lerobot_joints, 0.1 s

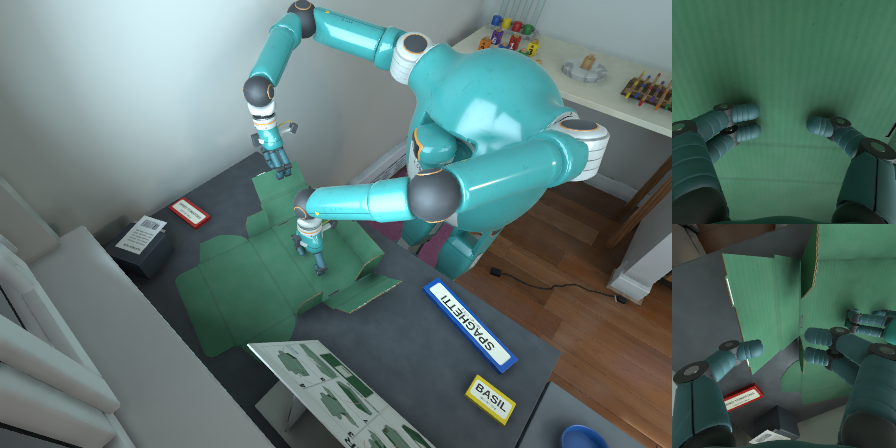R joints 90 82 -81 106 105 -71 -48, 454 -284 141, 0 18 -98, 2 98 18, 40, tips 0 -30 130, 12 28 131, -12 27 131. L joints 107 15 -110 67 109 -57 -24, 490 -57 2, 2 -2 -100, 3 100 -2, 45, tips 0 31 129, 12 -31 131, -12 -31 131. Torso joints 467. Base. Camera 752 444 838, -36 -53 -77, -83 56 1
{"right_j1.pos": 90.2, "right_j2.pos": 82.2, "right_j3.pos": -81.3, "right_j4.pos": 105.8, "right_j5.pos": 104.9, "right_j6.pos": -71.1, "right_j7.pos": -48.4, "right_grip.pos": 32, "right_thumb_x.pos": 0.0, "right_thumb_y.pos": -29.9, "right_thumb_z.pos": 129.8, "right_index_x.pos": 11.5, "right_index_y.pos": 27.9, "right_index_z.pos": 130.7, "right_middle_x.pos": -11.5, "right_middle_y.pos": 27.4, "right_middle_z.pos": 130.7, "left_j1.pos": 106.8, "left_j2.pos": 15.3, "left_j3.pos": -109.8, "left_j4.pos": 67.2, "left_j5.pos": 108.9, "left_j6.pos": -56.6, "left_j7.pos": -23.9, "left_grip.pos": 36, "left_thumb_x.pos": 0.0, "left_thumb_y.pos": 31.3, "left_thumb_z.pos": 129.2, "left_index_x.pos": 11.5, "left_index_y.pos": -31.4, "left_index_z.pos": 130.6, "left_middle_x.pos": -11.5, "left_middle_y.pos": -30.9, "left_middle_z.pos": 130.8, "t1.pos": 467.4, "forward.pos": 0.0, "left.pos": 0.0, "turn_left.pos": 0.0}

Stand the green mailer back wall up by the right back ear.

{"right_j1.pos": 92.1, "right_j2.pos": 73.0, "right_j3.pos": -83.8, "right_j4.pos": 96.2, "right_j5.pos": 102.7, "right_j6.pos": -72.1, "right_j7.pos": -48.4, "right_grip.pos": 29, "right_thumb_x.pos": 0.0, "right_thumb_y.pos": -25.3, "right_thumb_z.pos": 128.3, "right_index_x.pos": 11.5, "right_index_y.pos": 25.9, "right_index_z.pos": 129.7, "right_middle_x.pos": -11.5, "right_middle_y.pos": 25.5, "right_middle_z.pos": 129.7, "left_j1.pos": 105.5, "left_j2.pos": 13.7, "left_j3.pos": -110.9, "left_j4.pos": 65.7, "left_j5.pos": 108.1, "left_j6.pos": -56.2, "left_j7.pos": -23.9, "left_grip.pos": 44, "left_thumb_x.pos": 0.0, "left_thumb_y.pos": 32.3, "left_thumb_z.pos": 131.5, "left_index_x.pos": 11.5, "left_index_y.pos": -45.7, "left_index_z.pos": 138.2, "left_middle_x.pos": -11.5, "left_middle_y.pos": -32.2, "left_middle_z.pos": 132.5, "t1.pos": 466.5, "forward.pos": 0.1, "left.pos": 0.0, "turn_left.pos": 0.0}
